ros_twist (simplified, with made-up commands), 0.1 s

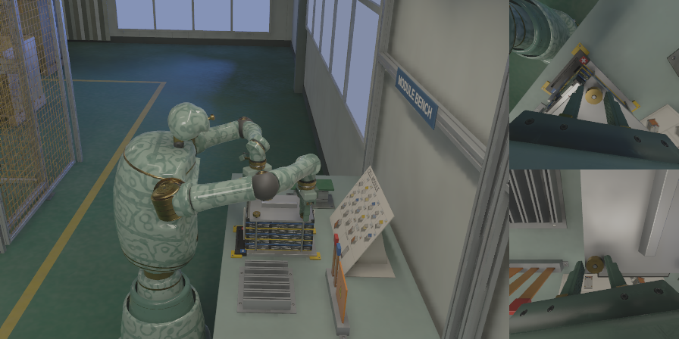R 567 -39 184, 0 0 -100, -17 98 0, 38. L 395 135 185, 0 0 -100, 87 49 0, 38. Base. Camera 288 -1688 1155, 5 90 -43, 100 -4 2

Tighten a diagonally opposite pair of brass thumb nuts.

right_twist: {linear: {x: 0.000, y: 0.000, z: 0.000}, angular: {x: 0.00, y: 0.00, z: 0.00}}
right_gripper: {position: 0.038}
left_twist: {linear: {x: 0.000, y: 0.000, z: 0.000}, angular: {x: 0.00, y: 0.00, z: 0.00}}
left_gripper: {position: 0.038}
cmd_vel: {linear: {x: 0.000, y: 0.000}, angular: {z: 0.00}}
